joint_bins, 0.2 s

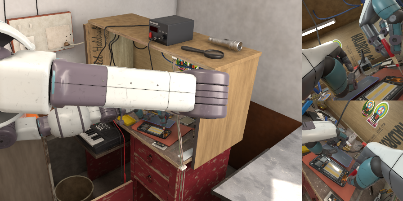R joints 98 33 -112 96 39 -38 67, 747 -17 858, 5 5 -100, 89 44 6, 0, tips 22 44 153, 25 70 155, 9 56 79. L joints 25 15 -20 92 -18 -11 43, 792 100 830, 72 -25 -65, -66 5 -75, 0, tips 24 -45 133, 27 -72 135, 9 -54 93. Torso joints 524. Base. Camera -74 -853 1592, 58 66 -47, 76 -65 3

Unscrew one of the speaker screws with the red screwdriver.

136 127 117 124 146 148 103 0 128 128 128 128 128 128 128 128 128 128 128 128 129 128 128 128 0 128 128 128 128 128 128 128 128 128 128 128 128 128
